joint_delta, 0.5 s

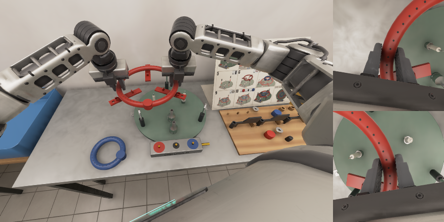R joints 72 48 -71 109 65 -95 76, 476 -216 1009, 26 -8 -96, -33 -94 -1, 24. L joints 75 11 -71 78 60 -92 49, 539 3 1007, 26 -6 -96, -22 -98 0, 23. Torso joints 473. Base. Head -22 52. Camera 111 -28 1340, 58 -23 -78, -37 -93 0

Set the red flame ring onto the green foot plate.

R454681521607526551455476 L489402475514466474612477 T501 B500500500
